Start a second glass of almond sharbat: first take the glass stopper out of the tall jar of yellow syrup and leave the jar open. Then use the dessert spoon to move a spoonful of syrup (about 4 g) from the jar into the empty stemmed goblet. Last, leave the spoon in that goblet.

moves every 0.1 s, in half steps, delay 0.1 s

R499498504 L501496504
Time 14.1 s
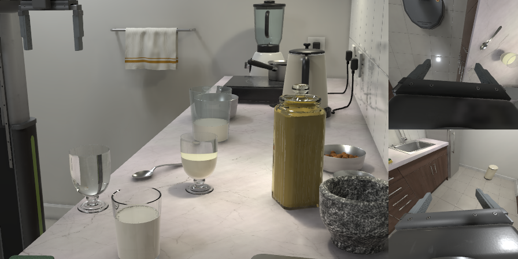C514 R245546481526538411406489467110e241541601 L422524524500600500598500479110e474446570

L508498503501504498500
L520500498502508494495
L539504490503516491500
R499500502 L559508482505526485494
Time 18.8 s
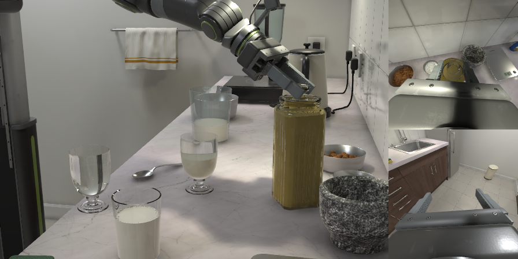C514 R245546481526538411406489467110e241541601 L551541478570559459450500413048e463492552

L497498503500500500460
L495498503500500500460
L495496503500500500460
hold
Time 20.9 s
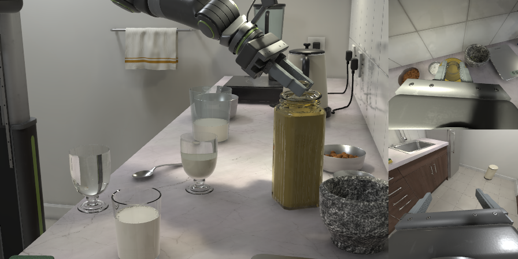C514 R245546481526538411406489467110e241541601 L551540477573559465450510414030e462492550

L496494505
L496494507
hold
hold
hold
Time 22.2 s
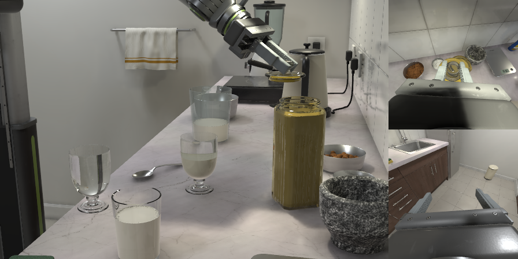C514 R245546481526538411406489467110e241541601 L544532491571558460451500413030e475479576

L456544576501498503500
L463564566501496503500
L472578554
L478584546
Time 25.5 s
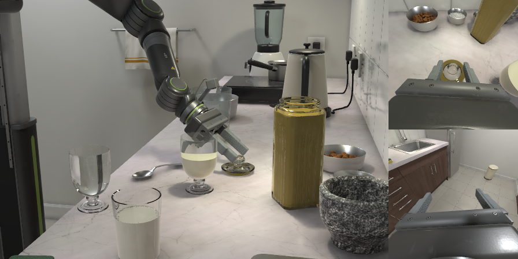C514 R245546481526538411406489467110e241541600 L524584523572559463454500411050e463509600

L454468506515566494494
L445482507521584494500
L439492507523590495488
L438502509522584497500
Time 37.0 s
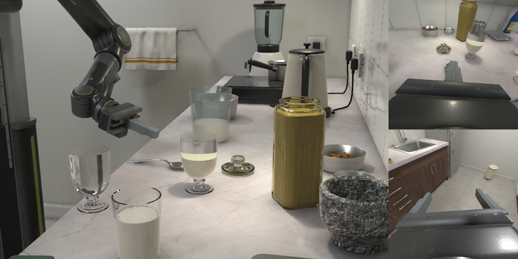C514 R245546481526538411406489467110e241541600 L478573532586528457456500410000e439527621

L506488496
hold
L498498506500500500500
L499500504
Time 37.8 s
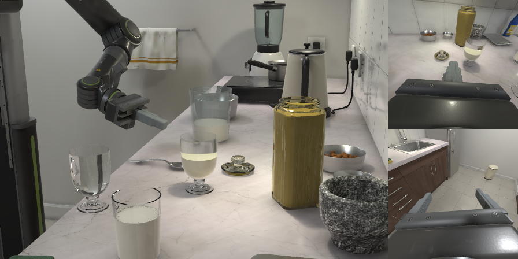C514 R245546481526538411406489467110e241541600 L482569529586528458456500410000e444524619

L491526514508498520500
L488536517513498525500
L485546520516498533500
L482552523519498538500
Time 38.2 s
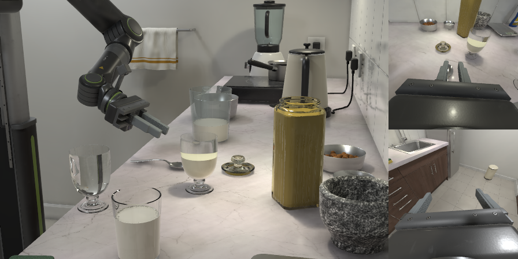C514 R245546481526538411406489467110e241541600 L480575531581543461456500410030e446522619

L482548523517498537500
L485542520515498532500
L489538515511498523500
L492534510508498515500
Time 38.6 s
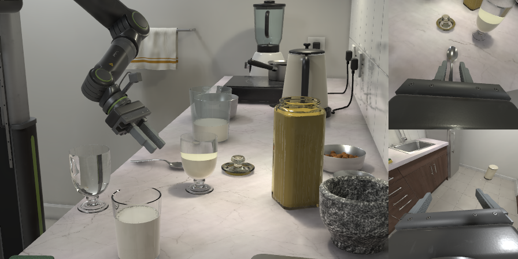C514 R245546481526538411406489467110e241541600 L476585535567567469458500409030e451518618

L494528504505500510500
L497524503504500506500
L497514503501500503500
hold
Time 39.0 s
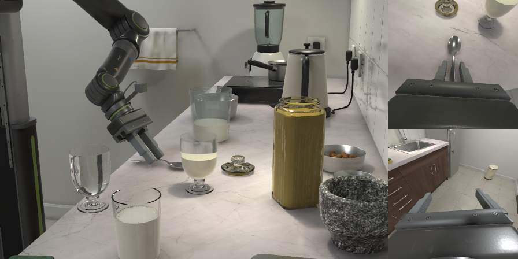C514 R245546481526538411406489467110e241541600 L475592536561574472459500409030e450520617

hold
hold
L499498502500500500470
hold
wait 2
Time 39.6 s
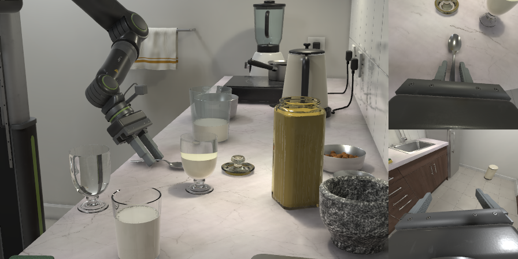C514 R245546481526538411406489467110e241541600 L475593537561574472458500409030e450520617

hold
hold
hold
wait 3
L489492507500498500500
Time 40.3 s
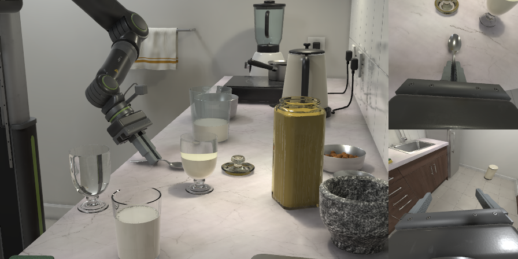C514 R245546481526538411406489467110e241541600 L475593537561574472458500409009e450520617

L475488513500494500500
L465490518499486497500
L460496520497478495500
L462500519499478496500
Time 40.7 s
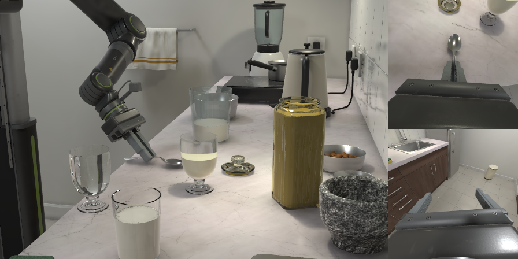C514 R245546481526538411406489467110e241541600 L471592539563574476463500407009e447522618

L467502516499484497500
L477506511
L485508508500496500527
hold
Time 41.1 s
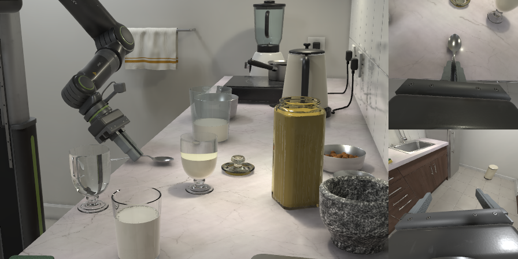C514 R245546481526538411406489467110e241541600 L463592541567572482475500403009e439528619

hold
L499500502
hold
hold
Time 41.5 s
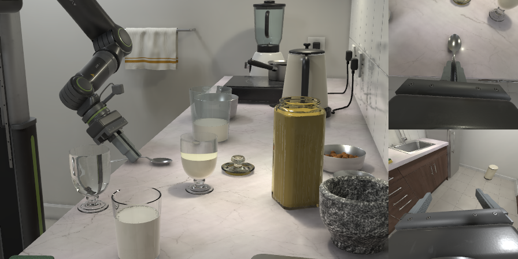C514 R245546481526538411406489467110e241541600 L463593542567573484476500403016e437529619

hold
hold
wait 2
L495494503497500491500
L486490504496500482500
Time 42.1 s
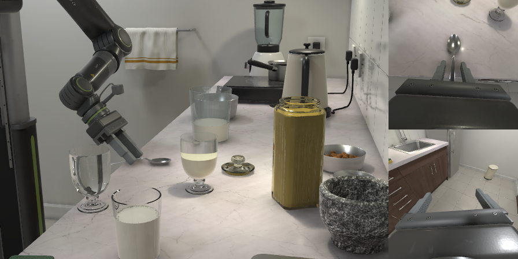C514 R245546481526538411406489467110e241541600 L462593542567573483476500403036e437529619

L472490508494500475500
L463492511492500468500
L462496513491500465500
L467500510489500465500
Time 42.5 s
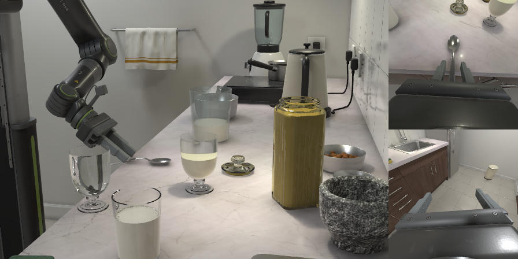C514 R245546481526538411406489467110e241541600 L457592543579558481476500403036e423536622

L477510507491500465500
L486516504492500468500
L495518503494500475500
L499518502494500481500
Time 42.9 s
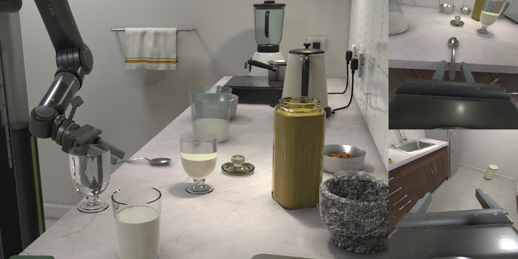C514 R245546481526538411406489467110e241541600 L451594544591535478476500403036e407542622

L501516503496500488500
L501512503498502493500
hold
hold
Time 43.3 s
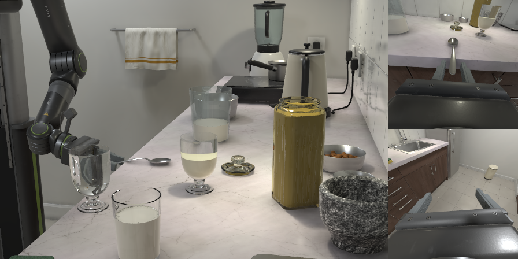C514 R245546481526538411406489467110e241541600 L451597544594524476476500403036e404543618

hold
L504502501
L506506502500498500464
hold
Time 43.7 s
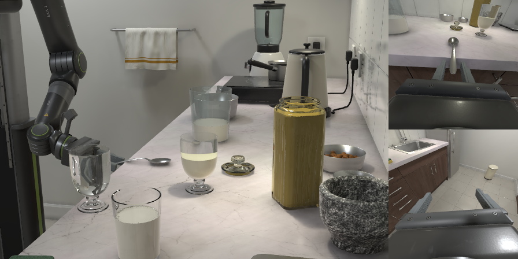C514 R245546481526538411406489467110e241541600 L451598544594524476475500403036e404543618

hold
hold
hold
hold
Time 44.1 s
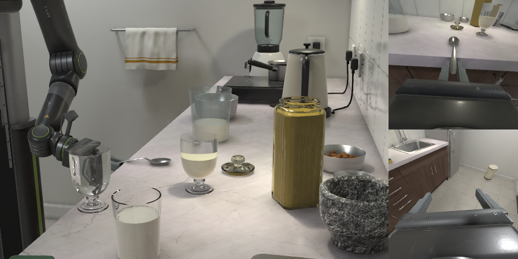C514 R245546481526538411406489467110e241541600 L452598544594524477476500403016e404544617

hold
hold
L500486500499502502500
L502472501501502503500
L504458499501502503500
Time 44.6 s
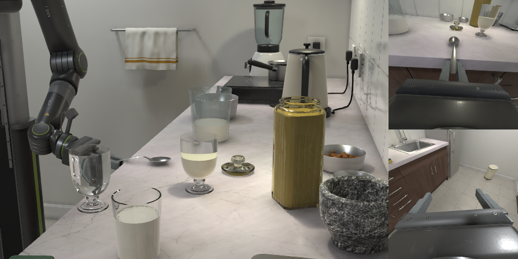C514 R245546481526538411406489467110e241541600 L452596544594525476475500403015e405543618

L508448496501504504500
L514444490502504507500
L520446485503504505500
L520458485501504504500
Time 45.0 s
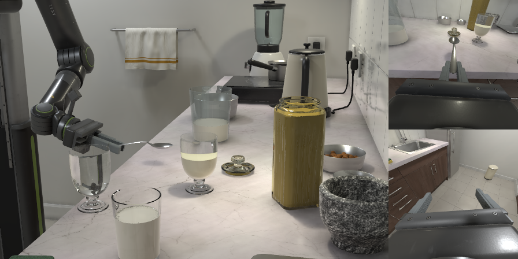C514 R245546481526538411406489467110e241541600 L454585542592529474473500404015e409540623

L514472490
L508486496
hold
hold
